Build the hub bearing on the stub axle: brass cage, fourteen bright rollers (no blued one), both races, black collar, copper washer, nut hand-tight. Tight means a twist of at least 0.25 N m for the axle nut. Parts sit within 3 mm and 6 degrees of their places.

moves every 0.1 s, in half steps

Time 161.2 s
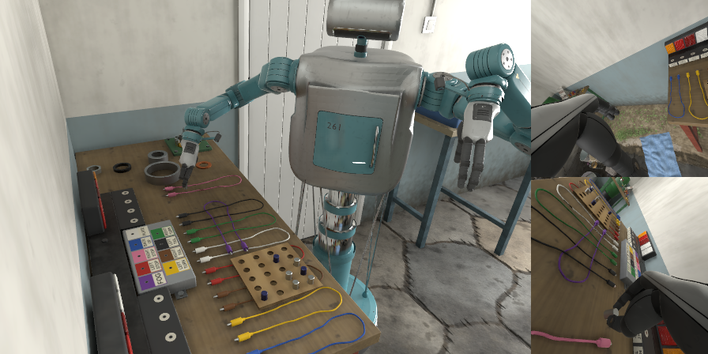C529 R438665535474597496501496400003t515533624i516559625m507545563e479616625 L605591428500600500530500595096t515512623i521394624m504394625e668587467

R470500608502524501500e595532533
R474498609502526501500e590530521
R476498609502528501500e586532512
R480500609500528500500e579524508
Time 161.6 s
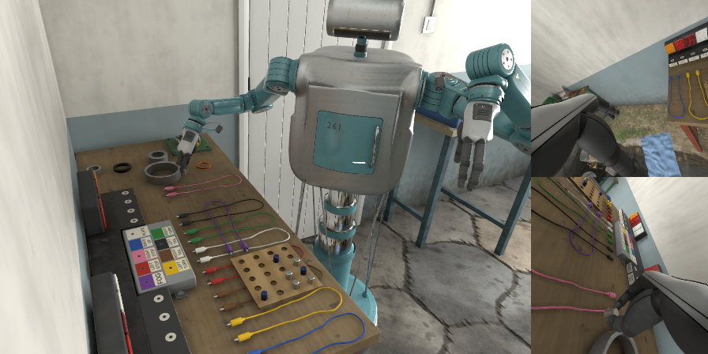C529 R432664561474596502479497402003t515533624i516559625m507545563e499623630 L605591428500600500530500595096t515512623i521394624m504394625e668587467

R482500609500528500500t502511497e565506512
R484498610502530501500e560506507
R488498609502530501500e556512499
R492498610500530500500e552504500
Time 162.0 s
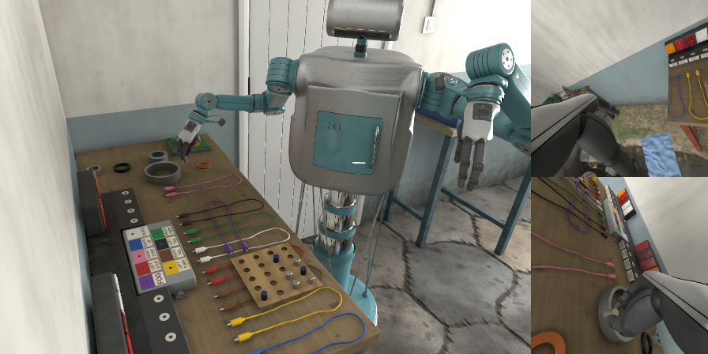C529 R429664582475596507461497408003t516533624i516559625m507545563e512625631 L605591428500600500530500595096t515512623i521394624m504394625e668587467

R494498610500532500500e544492506
R496498611502532501500e539486509
R498500610502534501500e535488508
R500500610500534500500e532490505
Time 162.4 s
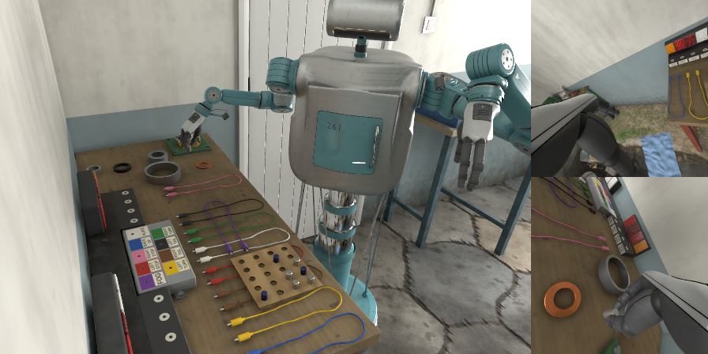C529 R428664609477597513438497421003t516533624i516559625m507545563e521623632 L605591428500600500530500595096t515512623i521394624m504394625e668587467

R504500611500534500500e529494502
R506500612502534501500e524510490
R510504607502534501500e518514488
R509508594501532498500e514506494
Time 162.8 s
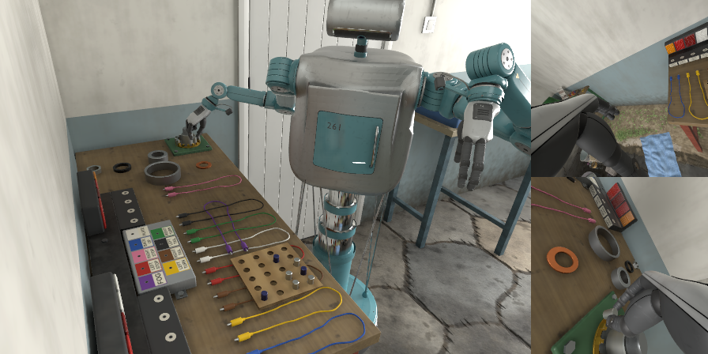C529 R430664632482597518421497439003t516533624i516559625m507545563e526624631 L605591428500600500530500595096t515512623i521394624m504394625e668587467

R509510579501526498500
R506510552502516501500
R503510526502508501500
hold
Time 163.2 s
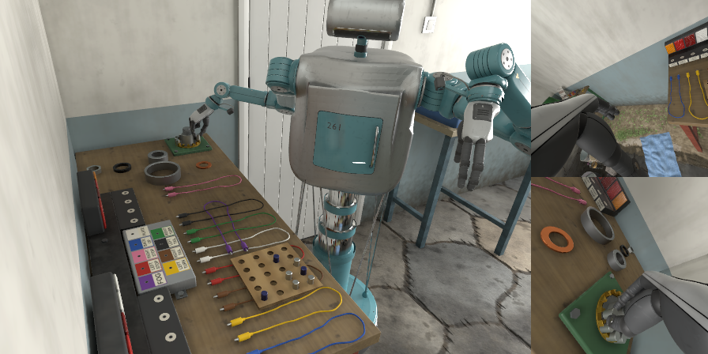C529 R432666642484597520415497448003t516533624i516559625m507545563e527624631 L605591428500600500530500595096t515512623i521394624m504394625e668587467

R500502500
hold
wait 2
R498508499
R498518501
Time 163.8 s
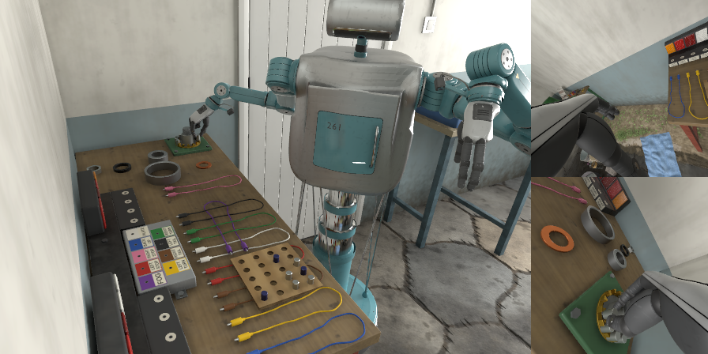C529 R432667642484597521415497448003t516533624i516559625m507545563e527624631 L605591427500600500530500595096t515512623i521394624m504394625e668587467

R498518501
R500510500
R498506499
R496506501
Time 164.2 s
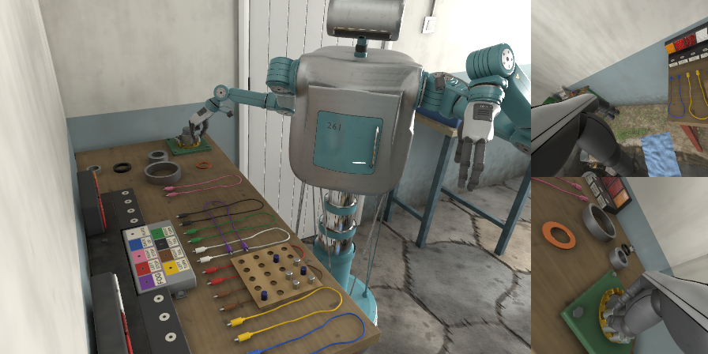C529 R431669642484596521415497448003t516533624i516558625m507545563e527625630 L605591427500600500530500595096t515512623i521394624m504394625e668587467

R496508501
R498504499
R502504499
R502506499
